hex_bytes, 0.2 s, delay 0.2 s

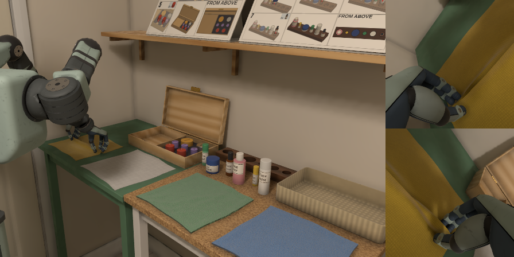R -380 535 1332, 0 100 1, 69 0 73, 10, tips 13 25 105, 18 48 106, 4 48 106, -10 44 103. L -520 536 1473, 1 100 1, -71 1 -71, 9, tips 12 -24 105, 18 -44 105, 4 -48 105, -10 -42 103. Base. Camera 1339, 0 32 95, 100 -1 0

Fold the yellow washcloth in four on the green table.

800800800800800800FFF7FE82D7F58017EA7F58007E57F2800800800800800800800800800FFF8007DE80780181E7F980081C7FC800800800800800800
